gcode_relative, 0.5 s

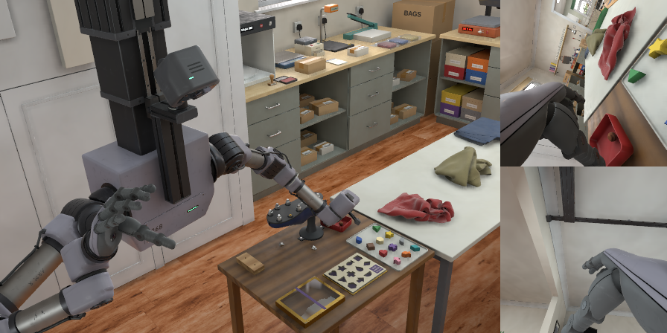R 429 -271 775, 91 40 9, 0 -23 97, 96, tips 15 -12 123, 26 105 124, 5 106 125, -16 106 122, -40 102 103. L 60 831 90, -52 24 -82, 0 -96 -29, 68, tips 15 9 124, 26 -104 125, 5 -43 81, -11 -40 66, -27 -38 60. Base. Camera 1056 -659 1232, -64 62 -46, 72 69 -7

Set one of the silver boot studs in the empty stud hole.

T1 G91 G1 X0.0 Y0.0 Z9.0
T2 G91 G1 X0.0 Y0.0 Z9.0 A0.0 B0.0 C0.0 S71.5
T2 M100 (middle) 0.0 -1.6 -3.2
